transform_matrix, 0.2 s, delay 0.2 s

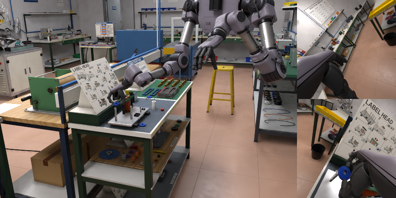R 577 -293 924, 6 3 -100, 38 -92 0, 21, tips 16 22 108, 23 71 110, 5 45 66, -12 42 59, -27 39 54. L 438 231 1195, 13 16 -98, -99 11 -12, 96, tips 15 12 123, 26 -105 124, 5 -106 125, -16 -106 122, -40 -102 103. Base. Camera 1345 1000 1424, -58 -76 -30, -79 62 -2
right matrix: 0.922 0.381 0.060 0.577 0.381 -0.924 0.025 -0.293 0.065 -0.001 -0.998 0.924; gripper: 0.021; thumb: 0.016 0.022 0.108; index: 0.023 0.071 0.110; middle: 0.005 0.045 0.066; ring: -0.012 0.042 0.059; little: -0.027 0.039 0.054
left matrix: -0.086 -0.987 0.133 0.438 -0.981 0.107 0.162 0.231 -0.174 -0.117 -0.978 1.195; gripper: 0.096; thumb: 0.015 0.012 0.123; index: 0.026 -0.105 0.124; middle: 0.005 -0.106 0.125; ring: -0.016 -0.106 0.122; little: -0.040 -0.102 0.103
base: 0.000 0.000 0.000

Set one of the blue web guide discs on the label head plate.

right matrix: 0.922 0.381 0.071 0.588 0.379 -0.924 0.037 -0.288 0.080 -0.007 -0.997 0.912; gripper: 0.006; thumb: 0.017 0.025 0.107; index: 0.023 0.067 0.108; middle: 0.005 0.044 0.066; little: -0.028 0.039 0.054
left matrix: -0.086 -0.987 0.134 0.438 -0.981 0.107 0.161 0.231 -0.174 -0.117 -0.978 1.196
